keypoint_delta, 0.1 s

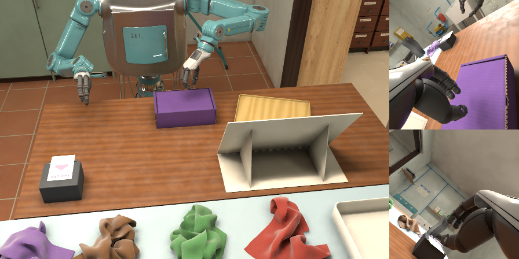R -402 874 1242, 15 53 -83, 9 -85 -52, 24, tips 15 27 124, 21 66 125, 4 66 125. L -17 884 1365, -5 100 -7, 64 9 77, 24, tips 15 -27 124, 21 -66 125, 4 -66 125. Base. Camera 1866, 0 63 77, 100 0 0

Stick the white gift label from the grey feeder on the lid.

R502500500499503503500495498t500500499i500501500m500500499 L502500500502501504497500497t500500500i500500500m500500500 B500485503
